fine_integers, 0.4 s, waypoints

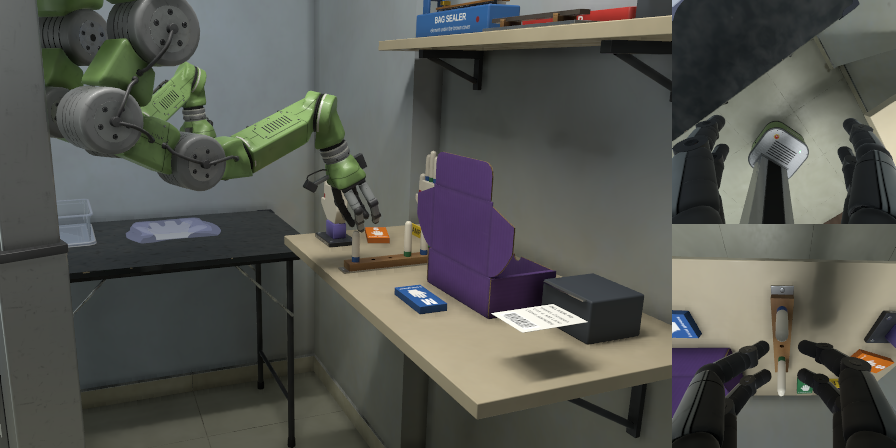R 532 -203 113, 39 -12 -91, 28 96 0, 31, tips 19 -23 146, 18 24 147, -18 23 146, -18 -23 146. L 437 340 148, 10 -2 -99, 57 -82 7, 126, tips 18 74 147, 18 -74 147, -18 -74 147, -18 74 147. Base. Camera -362 -1198 430, 62 75 -24, 77 -63 1
53201,-20292,11271,3858,27012,-844,3113,1893,-2330,14642,1842,2382,14660,-1842,2341,14649,-1842,-2332,14637,43708,33954,14774,29449,9329,1427,12610,1842,7401,14657,1842,-7408,14653,-1842,-7408,14653,-1842,7409,14653,0,0,0

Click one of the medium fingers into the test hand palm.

53074,-20446,8271,4336,26924,-970,3111,1892,-2328,14647,1842,2373,14666,-1842,2313,14655,-1842,-2273,14631,43801,34006,14729,29451,9330,1423,12610,1842,7402,14656,1842,-7410,14652,-1843,-7410,14652,-1842,7410,14652,-2,8,1
